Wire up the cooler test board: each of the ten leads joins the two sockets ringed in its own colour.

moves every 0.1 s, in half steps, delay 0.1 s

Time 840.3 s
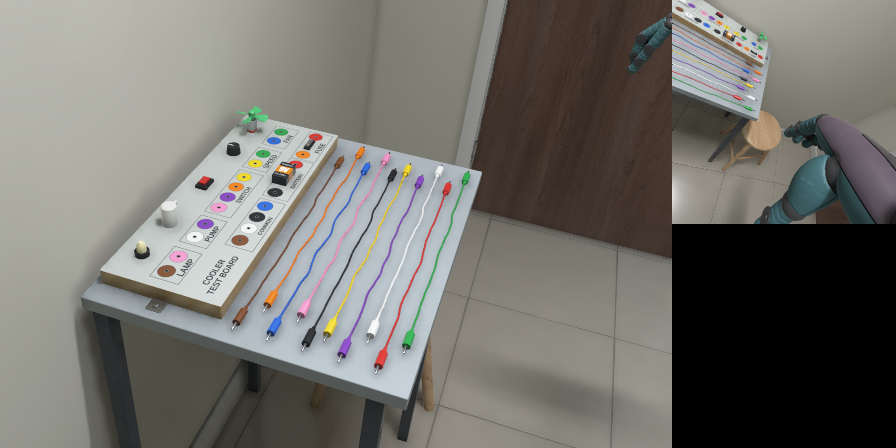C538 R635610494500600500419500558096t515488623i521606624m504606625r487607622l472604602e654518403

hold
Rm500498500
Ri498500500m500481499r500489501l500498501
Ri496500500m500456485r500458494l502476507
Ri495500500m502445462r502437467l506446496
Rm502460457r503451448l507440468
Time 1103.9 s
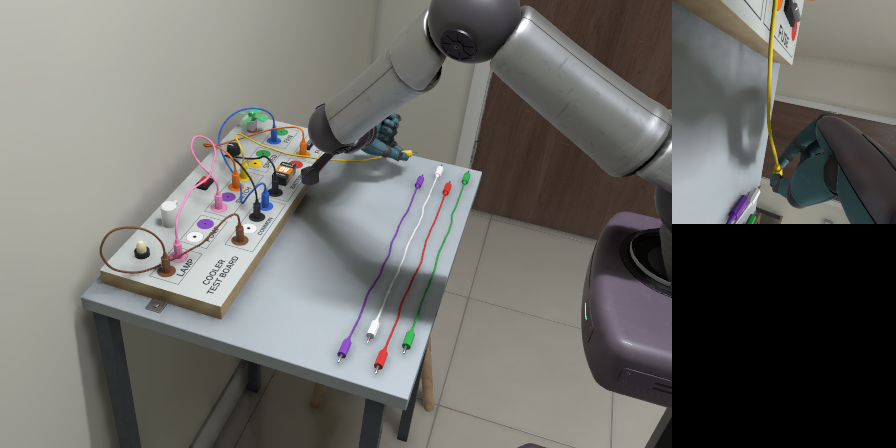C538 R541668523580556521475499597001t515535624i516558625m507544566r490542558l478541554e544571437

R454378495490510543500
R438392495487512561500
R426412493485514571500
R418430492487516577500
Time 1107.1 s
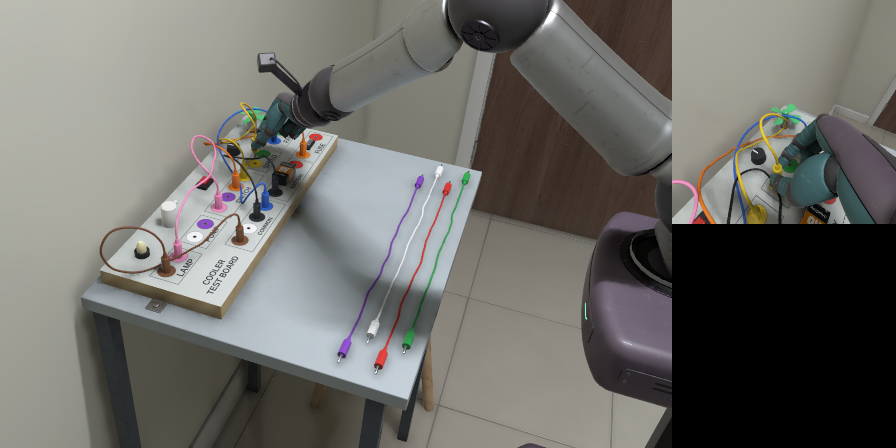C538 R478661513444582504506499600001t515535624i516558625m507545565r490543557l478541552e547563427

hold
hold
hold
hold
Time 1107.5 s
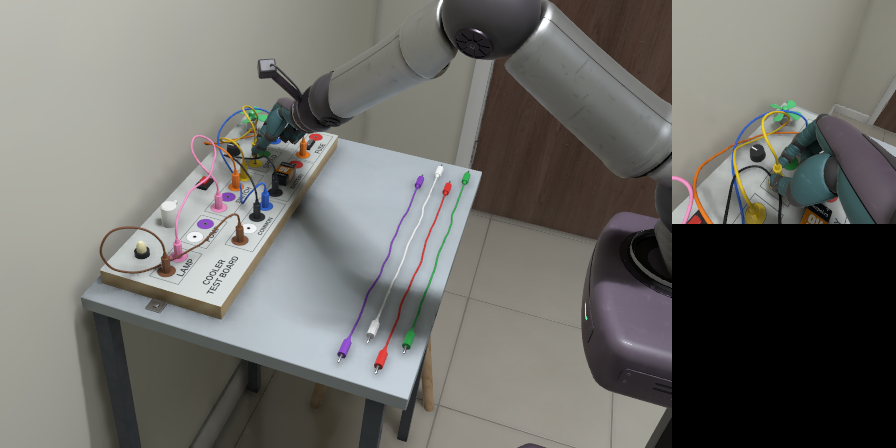C538 R478663513444582504506499600001t515535624i516558625m507545565r490543557l478541552e546565427

hold
Rt500506498i501494498r500499501
Rt500507498i501493498
R502500500498500498500r500500499
R502502500t501507498m500500499
R502504500
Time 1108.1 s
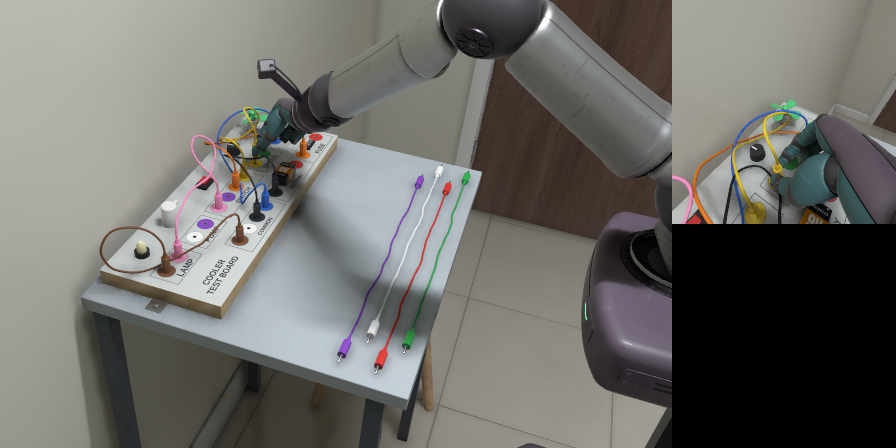C538 R478663513444583504506500600001t515535624i516558626m507545565r490542557l478541552e546565427

R502506500
R502508500
R502510500
R502510500
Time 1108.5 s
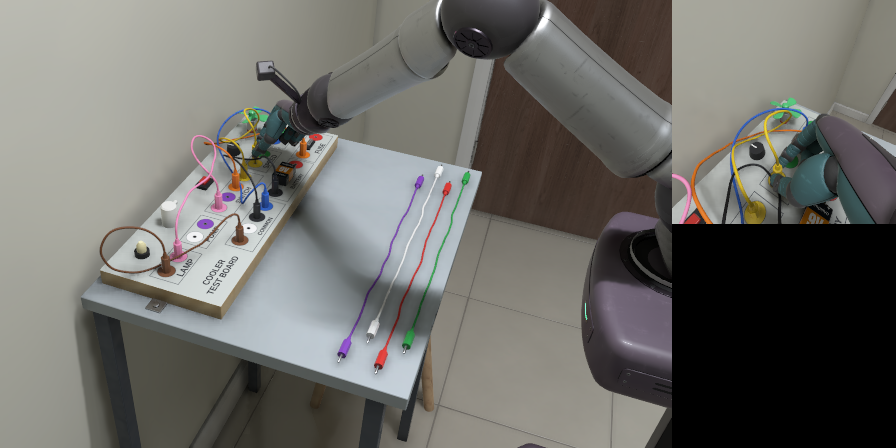C538 R478664513444583503506500600001t515535624i516557626m507545564r490542557l478541552e546565428

R502512498i501492497l500500499
R502514498t501510497i502489496
Rt501512496i502488496m500500499r500501499
Rt500514495i502487495
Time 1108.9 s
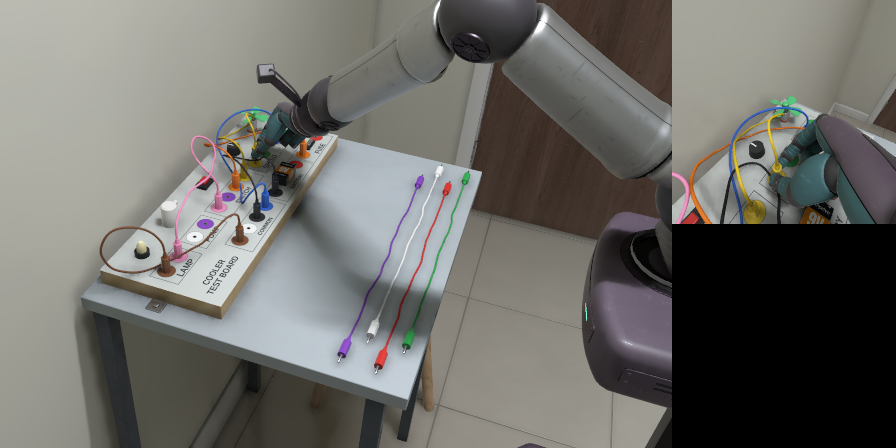C538 R478665513444583504506500600001t516535624i516557625m507545564r490542557l478541551e545567428

R502498500500500500500t500515495i502485495
Rt501516495i503484494
hold
hold
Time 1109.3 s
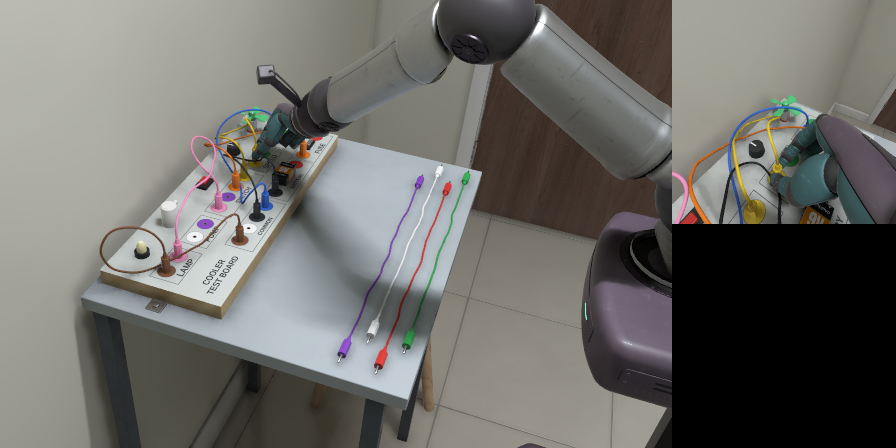C538 R478665513444583504506500600000t515536624i516557626m507545563r490543556l478541551e545567428

Ri502483493
hold
hold
R502500500t501511496i502489496m500500502r500499502l501500501
Rt500502499i500498499m499500504r500499503l501498503
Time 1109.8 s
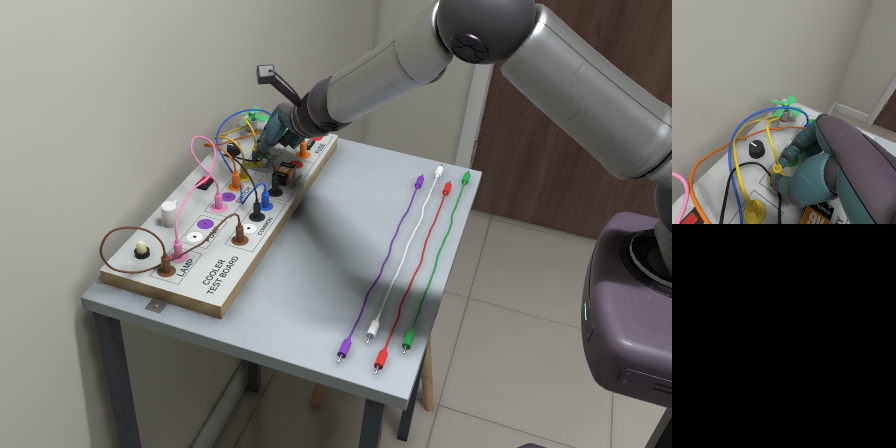C538 R478665513444583504506500600000t515536624i516557625m507545563r490543556l478541551e545567427

Rt500496500i499505500m499498508r500498508l501498507
R502498500499500496500t500496500i499506500m499499509r500498507
R498492500499500482500t500496500i499505500m500500506
R494484501497500467500t500498500i500502500m500500502r500500502l500500502
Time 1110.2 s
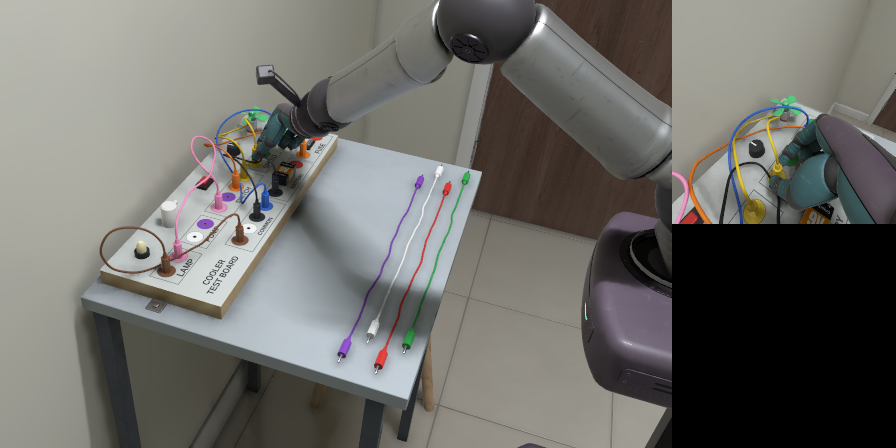C538 R478665513445584503506500600005t515532624i515562625m506543572r490541564l479539558e545567428

R491478503497500455500m500500501r500500502
R491476503497500449500m500500501
R491476503496500447500
R492476501495500449500
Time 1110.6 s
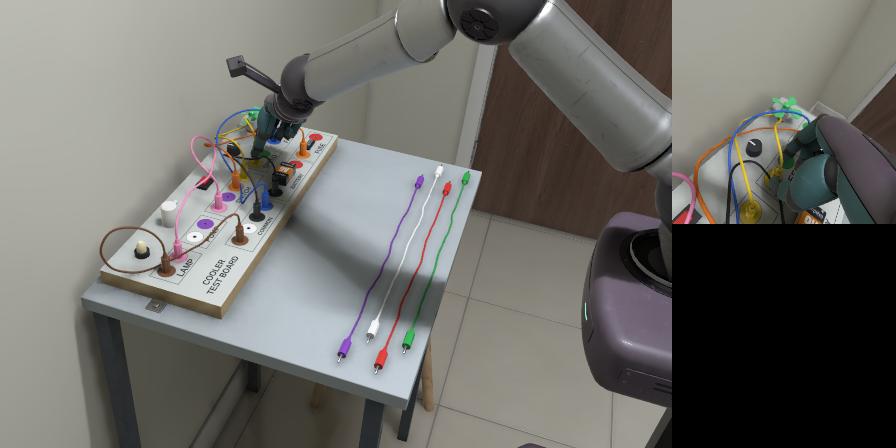C538 R477663513463593502506500600007t515531624i516563625m506543574r490540566l478539559e548564434

R496484501495500463500
hold
R502496500
hold
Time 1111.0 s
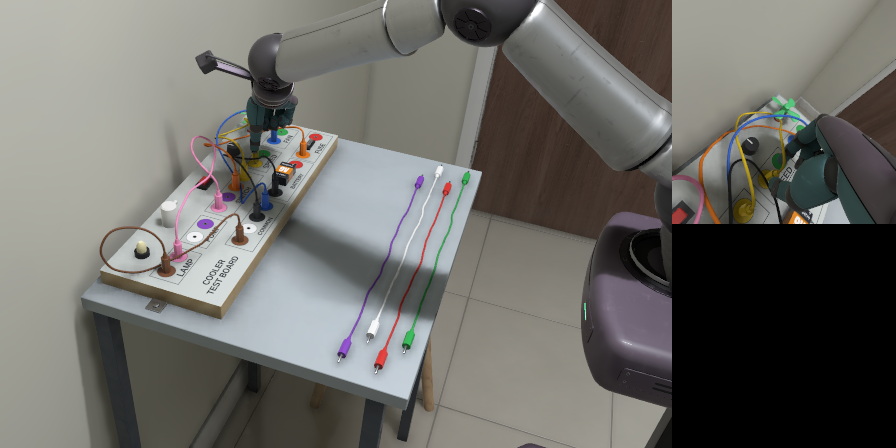C538 R477661513486599500506500600007t515531624i516563625m506544574r490540566l478539559e547566438

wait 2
R502500500t500504500i500495500
R502502500
Rt500504500i500495500
Rt500504500i501495500
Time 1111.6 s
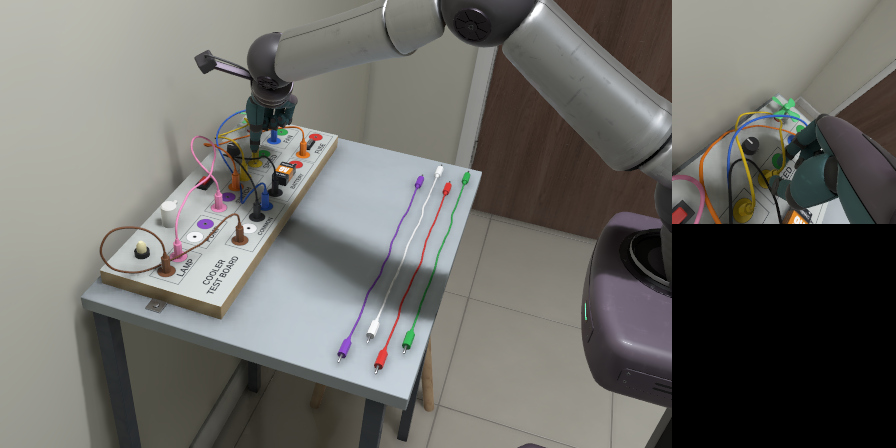C538 R477661513486599500506501600003t515533624i516559626m506544574r490540566l478539559e547567438

Rt500504500i501495500
R502500500t500504500i501494500
R502506500t500501500
R502512498t501505499i501493498r500500499
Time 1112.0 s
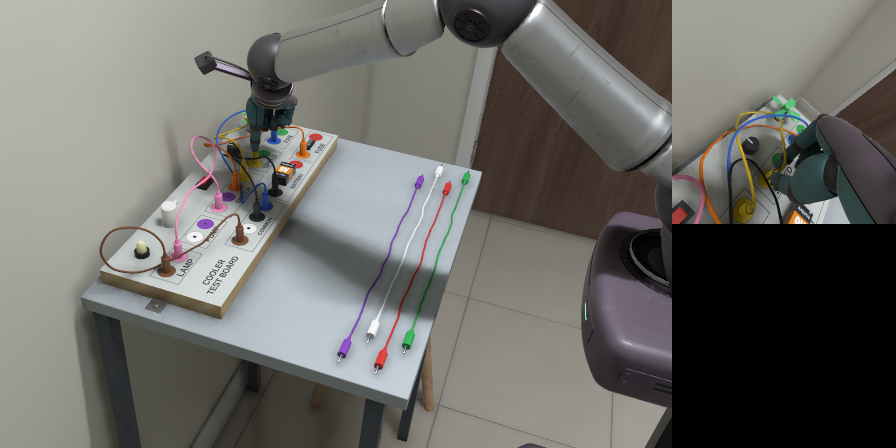C538 R477661513486599500506500600000t515537624i516555626m506544574r490540566l478539559e547567438

R502514498t501511497i502489496m500500497r500500497l500500498
Rt501514496i502487495l501500497
Rm500500497r500500497
Rm500500497r500500497l501501497
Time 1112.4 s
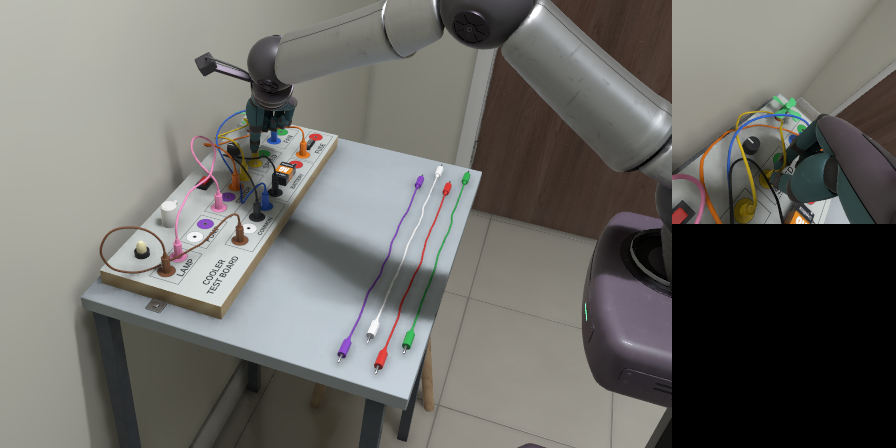C538 R477662513486599501506500600000t515537625i517553626m506544572r490540564l478539558e547567438

Ri502487495m500500497r500500497
Rm500500497r500500497l500500498
R504512499m500500497r500500497l500500498
R504518501
